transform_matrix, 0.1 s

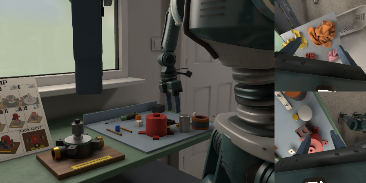R 47 -516 129, -16 0 -99, -24 97 3, 61. L 345 282 365, 0 0 -100, 0 100 0, 110. Base. Camera 333 563 393, -12 -98 -17, -99 12 0
right matrix: -0.958 -0.239 -0.159 0.047 -0.241 0.970 -0.004 -0.516 0.155 0.034 -0.987 0.129; gripper: 0.061
left matrix: -1.000 0.000 0.000 0.345 0.000 1.000 -0.001 0.282 0.000 -0.001 -1.000 0.365; gripper: 0.110
base: 0.000 0.000 0.000

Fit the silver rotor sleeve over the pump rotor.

right matrix: -0.948 -0.308 -0.078 0.021 -0.310 0.951 0.002 -0.536 0.073 0.026 -0.997 0.122
left matrix: -1.000 0.000 0.000 0.345 0.000 1.000 0.000 0.282 0.000 0.000 -1.000 0.365
